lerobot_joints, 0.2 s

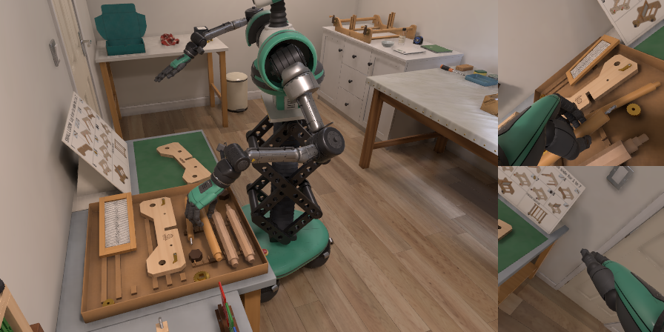R joints 39 94 -45 126 70 -41 26, 441 -312 180, 6 3 -100, 96 28 7, 30, tips 55 104 74, 27 143 97, 4 154 102, -17 145 98, -40 121 88. L joints -25 35 46 109 55 -69 -11, 333 550 75, 0 -4 -100, -98 -20 1, 18, tips 16 -30 124, 21 -63 126, 4 -63 125, -13 -62 122, -28 -59 109. Torso joints 296. Base. Camera 281 1338 750, -9 -84 -54, -99 11 0
{"right_j1.pos": 38.6, "right_j2.pos": 94.4, "right_j3.pos": -45.0, "right_j4.pos": 125.8, "right_j5.pos": 70.4, "right_j6.pos": -40.6, "right_j7.pos": 26.0, "right_grip.pos": 31, "right_thumb_x.pos": 55.3, "right_thumb_y.pos": 103.9, "right_thumb_z.pos": 74.1, "right_index_x.pos": 27.0, "right_index_y.pos": 143.3, "right_index_z.pos": 97.3, "right_middle_x.pos": 4.4, "right_middle_y.pos": 153.6, "right_middle_z.pos": 101.9, "right_ring_x.pos": -17.3, "right_ring_y.pos": 145.2, "right_ring_z.pos": 97.7, "right_little_x.pos": -39.5, "right_little_y.pos": 120.7, "right_little_z.pos": 88.1, "left_j1.pos": -25.1, "left_j2.pos": 35.1, "left_j3.pos": 45.9, "left_j4.pos": 108.7, "left_j5.pos": 54.8, "left_j6.pos": -68.9, "left_j7.pos": -10.8, "left_grip.pos": 19, "left_thumb_x.pos": 15.6, "left_thumb_y.pos": -29.9, "left_thumb_z.pos": 124.2, "left_index_x.pos": 20.9, "left_index_y.pos": -62.8, "left_index_z.pos": 125.7, "left_middle_x.pos": 3.7, "left_middle_y.pos": -62.9, "left_middle_z.pos": 125.2, "left_ring_x.pos": -12.9, "left_ring_y.pos": -61.7, "left_ring_z.pos": 121.5, "left_little_x.pos": -27.8, "left_little_y.pos": -59.0, "left_little_z.pos": 109.3, "t1.pos": 295.6, "forward.pos": 0.0, "left.pos": 0.0, "turn_left.pos": 0.0}

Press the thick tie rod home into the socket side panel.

{"right_j1.pos": 41.5, "right_j2.pos": 90.5, "right_j3.pos": -41.4, "right_j4.pos": 126.0, "right_j5.pos": 68.8, "right_j6.pos": -42.4, "right_j7.pos": 28.2, "right_grip.pos": 31, "right_thumb_x.pos": 55.7, "right_thumb_y.pos": 103.9, "right_thumb_z.pos": 74.6, "right_index_x.pos": 27.1, "right_index_y.pos": 143.3, "right_index_z.pos": 97.2, "right_middle_x.pos": 4.2, "right_middle_y.pos": 153.2, "right_middle_z.pos": 102.0, "right_ring_x.pos": -18.3, "right_ring_y.pos": 146.0, "right_ring_z.pos": 95.9, "right_little_x.pos": -39.9, "right_little_y.pos": 123.2, "right_little_z.pos": 85.2, "left_j1.pos": -22.4, "left_j2.pos": 41.5, "left_j3.pos": 49.6, "left_j4.pos": 108.0, "left_j5.pos": 64.9, "left_j6.pos": -80.2, "left_j7.pos": -9.0, "left_grip.pos": 3, "left_thumb_x.pos": 18.0, "left_thumb_y.pos": -55.4, "left_thumb_z.pos": 114.5, "left_index_x.pos": 20.2, "left_index_y.pos": -47.5, "left_index_z.pos": 120.5, "left_middle_x.pos": 4.1, "left_middle_y.pos": -57.8, "left_middle_z.pos": 122.2, "left_ring_x.pos": -12.4, "left_ring_y.pos": -57.6, "left_ring_z.pos": 120.2, "left_little_x.pos": -27.8, "left_little_y.pos": -58.9, "left_little_z.pos": 109.3, "t1.pos": 295.7, "forward.pos": -0.1, "left.pos": 0.1, "turn_left.pos": 0.0}
